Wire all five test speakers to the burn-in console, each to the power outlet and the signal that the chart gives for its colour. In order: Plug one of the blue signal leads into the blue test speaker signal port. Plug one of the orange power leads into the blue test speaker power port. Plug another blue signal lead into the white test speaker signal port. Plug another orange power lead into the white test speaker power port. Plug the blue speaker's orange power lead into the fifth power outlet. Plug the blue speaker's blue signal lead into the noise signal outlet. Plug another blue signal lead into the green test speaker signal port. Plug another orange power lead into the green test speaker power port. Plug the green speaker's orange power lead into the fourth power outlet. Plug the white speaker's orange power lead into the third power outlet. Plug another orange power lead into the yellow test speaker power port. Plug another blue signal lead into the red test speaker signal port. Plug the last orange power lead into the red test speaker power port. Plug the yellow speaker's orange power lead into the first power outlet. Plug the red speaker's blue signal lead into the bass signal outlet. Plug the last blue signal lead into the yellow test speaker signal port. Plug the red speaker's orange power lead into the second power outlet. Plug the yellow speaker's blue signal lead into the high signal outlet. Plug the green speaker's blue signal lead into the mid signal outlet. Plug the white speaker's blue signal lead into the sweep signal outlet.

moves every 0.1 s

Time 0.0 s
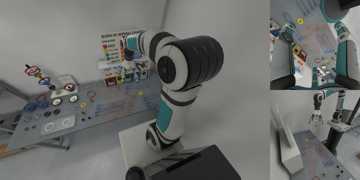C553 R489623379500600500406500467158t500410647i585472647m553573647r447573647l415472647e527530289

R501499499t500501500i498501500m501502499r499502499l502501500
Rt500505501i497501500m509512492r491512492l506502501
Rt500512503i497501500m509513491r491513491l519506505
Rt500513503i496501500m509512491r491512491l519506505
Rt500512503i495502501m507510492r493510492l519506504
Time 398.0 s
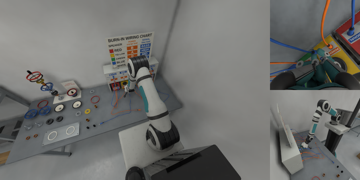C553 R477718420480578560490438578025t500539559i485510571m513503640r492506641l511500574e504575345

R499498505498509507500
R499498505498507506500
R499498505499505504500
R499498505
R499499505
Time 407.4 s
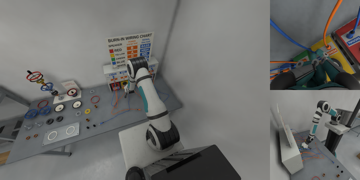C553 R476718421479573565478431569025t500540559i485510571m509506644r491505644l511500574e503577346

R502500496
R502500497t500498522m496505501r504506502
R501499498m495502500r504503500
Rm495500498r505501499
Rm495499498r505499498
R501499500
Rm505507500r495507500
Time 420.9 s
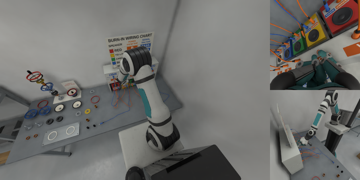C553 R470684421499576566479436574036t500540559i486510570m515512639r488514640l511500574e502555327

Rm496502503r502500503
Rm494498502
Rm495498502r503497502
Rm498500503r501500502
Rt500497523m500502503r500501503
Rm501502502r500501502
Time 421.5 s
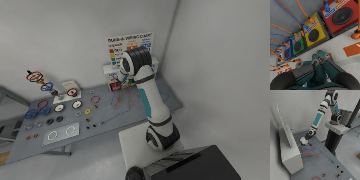C553 R470684421499576566479436574034t500540558i486509570m511514646r489514646l511500574e502555327

Rt500498522
R502499499m500501501
R503500496501498498500
R505501493503496496500
R506503490504494495500
R506503488504492495500
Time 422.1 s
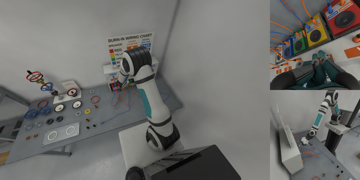C553 R471685419499573568472434570035t500541559i486509570m511515647r489515646l511500574e502555327

R506503488504492496500t500497523
R506502490504493497500
R504502495t500497522
R502502500501499500500t500498522
R500501503
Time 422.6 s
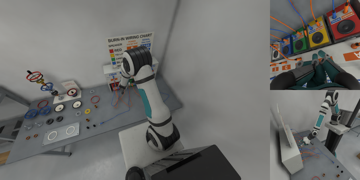C553 R473687416496570571462433564035t500540558i486509570m511515647r489515646l511500574e502555327

R499500504
R500499503
R501499501
Rt500497523
hold
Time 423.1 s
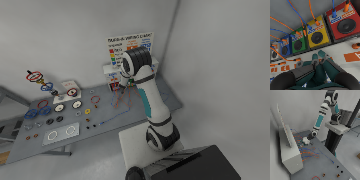C553 R472687417495570571462433564035t500540558i486509570m511515647r489515646l511500574e502555327

Rt500498522m495493500r505493500
Rm493490496r507490496
Rm492489495r508489495
Rm491487491r509488492
Rt500497522m492491493
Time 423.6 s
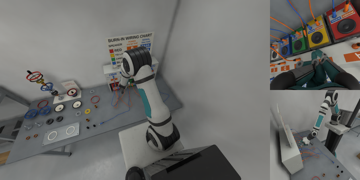C553 R472687417495570571462433564020t500541559i486509570m506503643r494503643l511500574e502555327

hold
Rt500497523
hold
Rt500498522
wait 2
Rm501509501r499509501
hold
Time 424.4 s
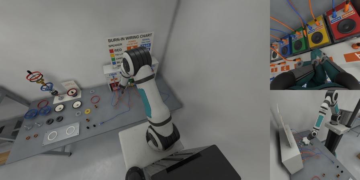C553 R472687417495570571462433564018t500540558i486509570m506501642r494501642l511500574e502555327

Rm501509501r499509501
Rm504510502r496509502
Rm505510502r495509502
Rm506510503r494510503
Rt500497523m507510503r493510503
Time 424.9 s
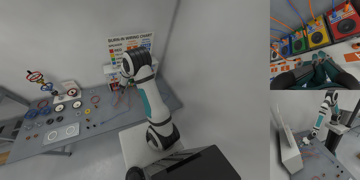C553 R472687417495570571462433564036t500540558i486509569m512516645r489515644l511500574e502555327

Rr494508502
hold
hold
R501496499t500498523
R501492499
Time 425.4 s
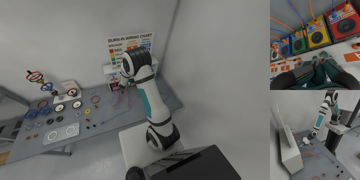C553 R472686417496570571462433564048t500540558i486509570m516523647r483523646l511500574e502555327

R501490499
R502491499
hold
hold
R501499500
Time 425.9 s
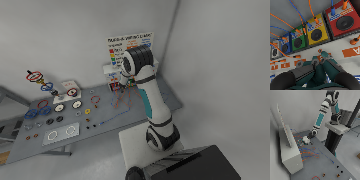C553 R472683417495570571462433564048t500540558i486509570m516523647r483523646l511500574e503553325

hold
hold
R502498498
R502496496
R504491492
R506487487500499500500
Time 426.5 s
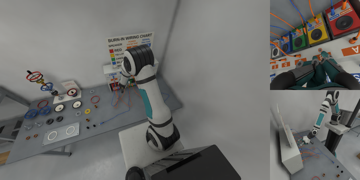C553 R473682415495570571462433564049t500540558i486509569m516523647r483523646l511500574e503552324

R508485480499497499500
R510486474496494496500
R512494471492486492500
R512503472489479489500
R511513476487474488500
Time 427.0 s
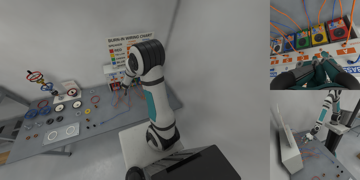C553 R477678403490577563443444560048t500540558i486509570m516523647r483523646l511500574e510543316

R510519481486472488500
R509519485488474490500
R506512490492482494500
R504507494495490497500
R503505495496493498500
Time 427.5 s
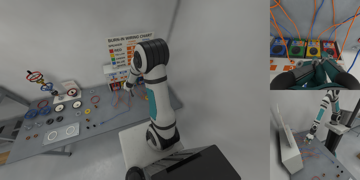C553 R480686395482589542417464541048t500540558i486509570m516523647r483523646l511500574e513544318

R503504496497494499500
R503503497498494500500
R503504497498493500500
R503504496498493500500
R503504496498494500500
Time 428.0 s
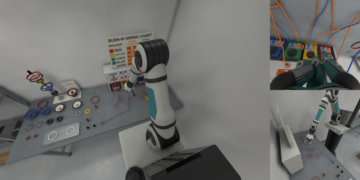C553 R481689393480591536411467533049t500540558i486509569m516523647r483523646l511500574e514545320

R503504496498494499500
R503504496498493499500
R503504496498493499500
R503504496497494499500
R502504496497494499500
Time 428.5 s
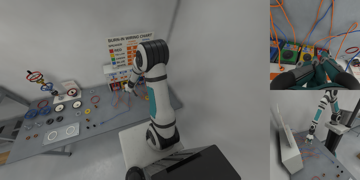C553 R481691391478593529407470523048t500540558i486509570m516523647r483523646l511500574e515546322

R503506495497490500500
R505513491494481500500
R507519487491474501500
R507523486490469502500
R508527483489462505500
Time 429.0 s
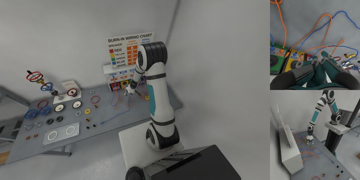C553 R483699386470595508405471491049t500540558i486509569m516523647r483523646l511500574e517552331

R508530481488458508500
R508528482489460509500
R506523484491467509500
R504516488494477508500
R502510493496486505500
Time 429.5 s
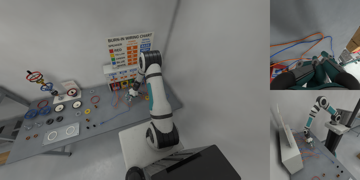C553 R486713376464588469432453444049t500540558i486509570m517523647r483523646l511500574e519569345

R502504497
R501500498500499501500
hold
R501499500500500500500
hold
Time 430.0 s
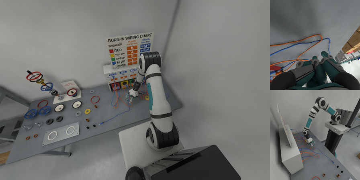C553 R486714375464587466437450441048t500540558i486509570m517523647r483523646l511500574e519571347

hold
Rm495493501r505493501
hold
hold
Rm495493500r505493500
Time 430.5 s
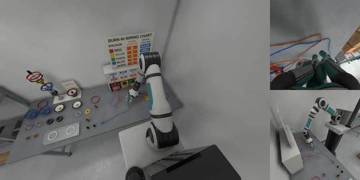C553 R486714375464587466437450441040t500540558i486509569m512517648r487517648l511500574e519571347

Rm495493500r505493500
Rm495493499r505493500
Rm496494498r505494499
hold
hold
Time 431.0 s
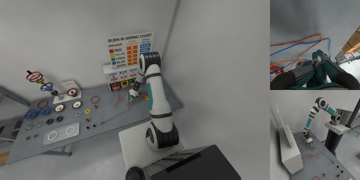C553 R486714375464587466437450441026t500540558i486509570m507509647r493509648l511500574e519571347

R501504497r501499499
R502510495
R503517494
R504520493
R503519494
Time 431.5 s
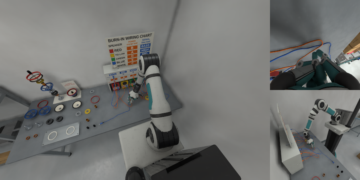C553 R487721373464587466437450441025t500540558i486509570m507509647r493509647l511500574e519575349

R502516496
R502512497
R504508497t500498522
R507503496500499500500
R510500494500498500500
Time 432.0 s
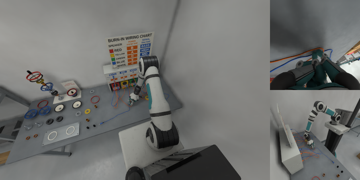C553 R489727372464587466437450441026t500540558i486509569m507509647r493509647l511500574e519579351

R513499492500496500500t500497523r502499499
R514499492500495500500
R515499491500495500500r501499500
R515499491500495500500
R514500489500495500500t500498523
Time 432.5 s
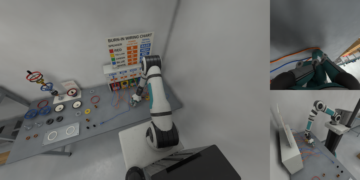C553 R496727367467587463442450436025t500540558i486509570m506509646r493508647l511500574e522578351

R513500487500495500500
R513500486500495500500r504499498
R514500486500495500500r507499496
R514500485500495500500r511500495
R513500486500495499500r507500497
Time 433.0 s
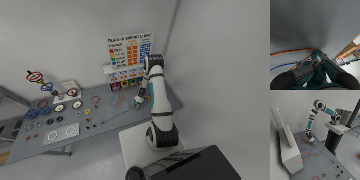C553 R502726361469587461448450431026t500540558i486509569m506508646r491508647l511500574e525576351

R514500486500495499500r505500499
R515500484499495500500r507500499
R515501482499495500500
R514502482499494499500t500498522
R513501482499494499500r518499497
